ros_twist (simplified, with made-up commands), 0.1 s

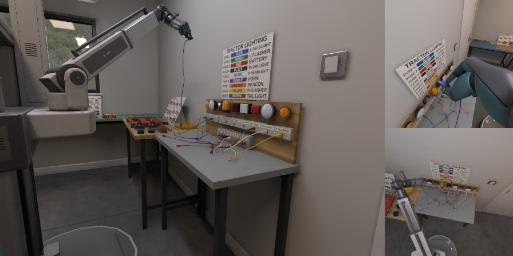R 721 101 1434, 62 -3 -78, -2 -100 1, 0, tips 17 38 123, 16 61 122, 7 33 73, -8 29 66, -17 31 59. Base. Camera 21 -969 1074, 56 81 -17, 83 -56 2

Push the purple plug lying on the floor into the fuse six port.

twist: {linear: {x: -0.009, y: -0.001, z: 0.004}, angular: {x: 0.00, y: 0.00, z: 0.00}}
gripper: {position: 0.000}
thumb: {thumb_x: -0.002, thumb_y: 0.018, thumb_z: -0.005}
index: {index_x: 0.000, index_y: -0.034, index_z: -0.007}
middle: {middle_x: 0.000, middle_y: 0.000, middle_z: 0.000}
ring: {ring_x: -0.009, ring_y: 0.000, ring_z: -0.009}
little: {little_x: 0.000, little_y: 0.000, little_z: 0.000}
cmd_vel: {linear: {x: 0.006, y: 0.111}, angular: {z: 0.00}}
